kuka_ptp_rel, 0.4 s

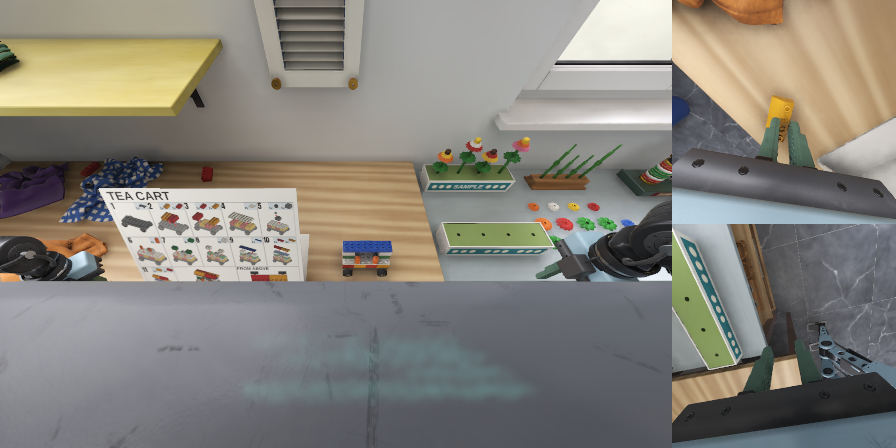R joints 108 100 -110 133 -101 79 -56, 262 -437 172, 0 1 -100, -100 -1 0, 30. L joints 60 89 -85 90 -91 52 40, 293 610 38, 0 0 -100, 63 -78 0, 14. Torso joints 493. Base. Head 0 57. Camera 115 0 624, 55 0 -84, 0 -100 0

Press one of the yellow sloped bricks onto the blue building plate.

L: PTP_REL {A1 -0.57, A2 -0.75, A3 -0.35, A4 -0.85, A5 0.01, A6 -0.92, A7 -0.12}
